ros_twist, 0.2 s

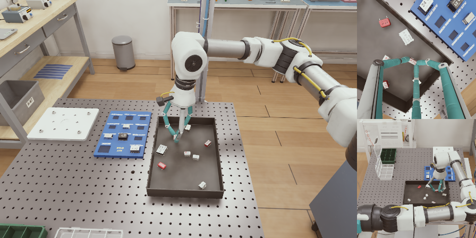R 483 -449 919, 13 2 -99, 16 -99 0, 15, tips 0 -29 200, 6 3 199, -6 3 200. Base. Camera 452 94 1482, 3 -74 -67, -100 -4 1

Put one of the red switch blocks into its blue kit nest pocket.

twist: {linear: {x: 0.003, y: -0.001, z: 0.053}, angular: {x: -0.01, y: -0.04, z: -0.04}}
gripper: {position: 0.001}
thumb: {thumb_x: 0.000, thumb_y: 0.000, thumb_z: 0.000}
index: {index_x: 0.001, index_y: -0.005, index_z: 0.002}
middle: {middle_x: 0.002, middle_y: -0.005, middle_z: -0.002}
cmd_vel: {linear: {x: 0.000, y: 0.000}, angular: {z: 0.00}}
